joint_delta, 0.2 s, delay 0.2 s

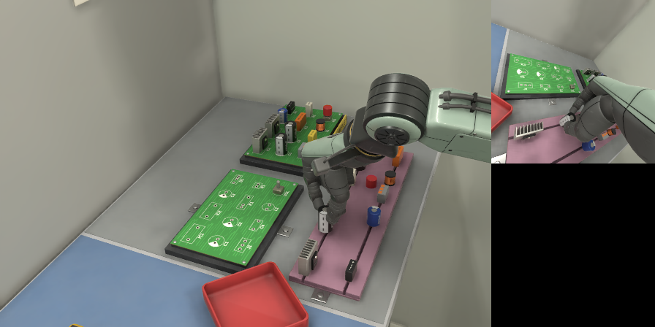R joints -16 -14 116 -29 -79 53, 455 18 63, 0 1 -100, 79 -61 0, 8, tips 19 37 148, 21 75 150, 8 52 82, -13 49 73. Torso joints 728. Base. Camera 217 639 603, 43 -71 -56, -87 -48 -7

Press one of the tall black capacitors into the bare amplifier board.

R465588444483448520492t501512497i502489497m500500495r500501496 B500500500
